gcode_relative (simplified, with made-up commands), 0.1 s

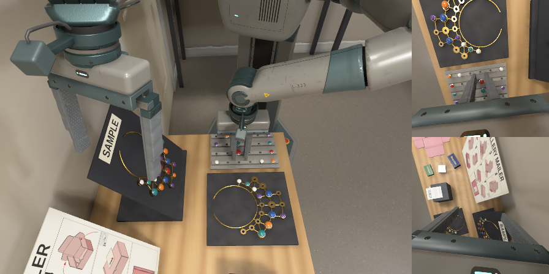R 808 -30 352, 25 0 -97, 0 -100 0, 128. L 526 94 40, 0 0 -100, 39 -92 0, 23. Base. Camera 961 211 697, -55 -28 -79, -40 91 -5

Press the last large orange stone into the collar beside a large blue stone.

T2 G91 G1 X-14.5 Y-13.4 Z0.1 A-0.2 B0.0 C-2.9 S23.4
